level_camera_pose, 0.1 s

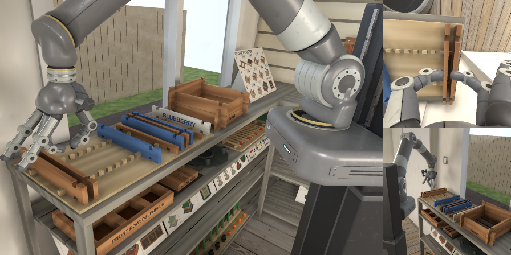R -292 336 613, -3 100 -4, -59 -5 -81, 13, tips 0 -19 158, 30 121 160, 0 17 161, -30 124 157. Base. Camera 448, 2 39 92, 100 -6 0
R427584403497600496441495419013t500500500i500500500m500500500r500500500 B500500500

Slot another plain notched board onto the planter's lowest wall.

R427585403497600495441494419013i500504496
